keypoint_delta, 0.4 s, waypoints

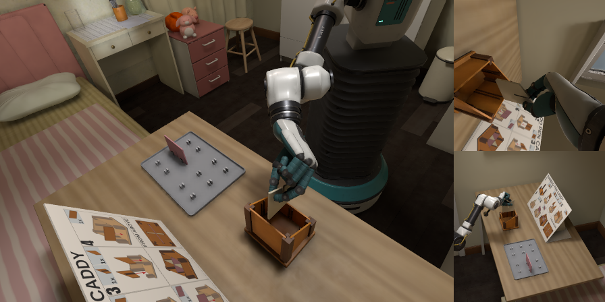R 53 413 282, -57 58 -59, 70 -3 -71, 1, tips 16 38 124, 24 54 126, 6 54 125, -10 41 62, -21 40 56. Base. Camera 601, -8 71 70, 99 11 0

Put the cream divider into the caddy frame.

R499517500505499496499499503t501503499i499498499m500499499r500500500l500500500
